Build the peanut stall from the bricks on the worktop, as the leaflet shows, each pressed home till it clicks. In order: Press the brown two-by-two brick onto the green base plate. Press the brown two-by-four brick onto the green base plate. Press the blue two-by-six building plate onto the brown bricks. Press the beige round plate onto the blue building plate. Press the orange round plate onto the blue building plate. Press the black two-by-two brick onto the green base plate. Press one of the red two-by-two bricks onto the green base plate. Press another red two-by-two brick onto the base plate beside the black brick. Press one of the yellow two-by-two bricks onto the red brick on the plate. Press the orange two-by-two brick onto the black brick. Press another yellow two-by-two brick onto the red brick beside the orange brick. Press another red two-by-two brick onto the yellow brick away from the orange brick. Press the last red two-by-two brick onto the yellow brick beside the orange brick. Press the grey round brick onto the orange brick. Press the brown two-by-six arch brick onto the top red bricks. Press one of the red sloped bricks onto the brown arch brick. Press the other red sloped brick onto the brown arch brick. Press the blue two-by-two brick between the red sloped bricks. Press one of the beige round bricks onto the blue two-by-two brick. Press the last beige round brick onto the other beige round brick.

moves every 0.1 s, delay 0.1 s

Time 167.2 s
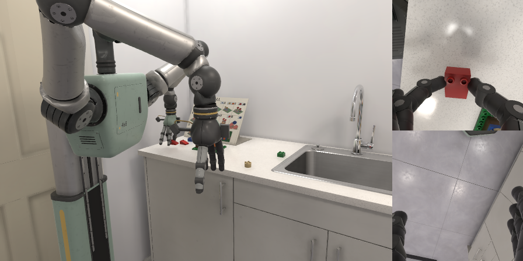C512 R506565424500600500528500596126t500425645i523574647m500574647r477574647e442464394 L464597650498600498547503588025t500521644i523415642m500479646r477422645e503479609

L543483507500536500500i500502501e513493472
L543484507500536500500
L543484507500535500500
L542484506500534500500i500502501
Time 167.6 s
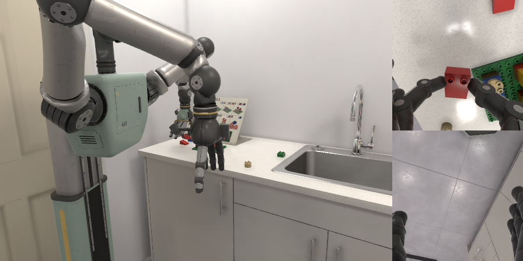C512 R506565425500600500528500596126t500425645i523574647m500574647r477574647e442464393 L483591653496600498586504551025t500521644i523417643m500479646r477423645e509477597

L544484507500535499500
L543486507500535499500
L543487507500536500500
L542487507500535500500
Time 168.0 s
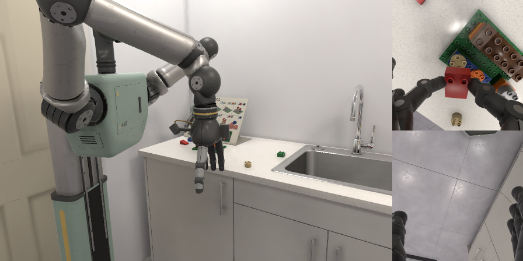C512 R506565424500600500528500596126t500425645i523574647m500574647r477574647e442464393 L503584656496600500600504500025t500521644i523418644m500479646r477423645e512478589

L542489507500534500500
L536494506500530499500
L526500504500523499500
L514504502500513499500
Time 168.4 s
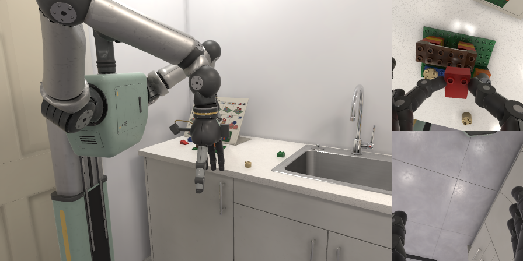C512 R506565424500600500528500596126t500425645i523574647m500574647r477574647e442464393 L520581659495600502589505454025t500521644i523419644m500479646r477423645e515481587

L505503501
L500502500500501500500
hold
hold
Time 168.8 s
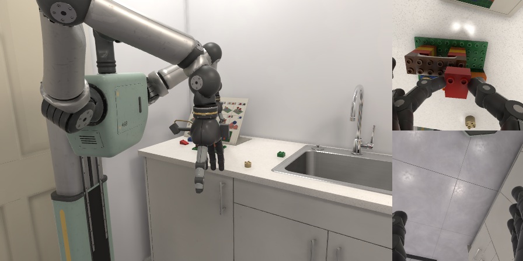C512 R506565425500600500528500596126t500425645i523574647m500574647r477574647e442464393 L523583659495600502585505447025t500521644i523419644m500479646r477423645e516484588

hold
L497505501e499501503
L497510504501499500500
L497509503
L498505501
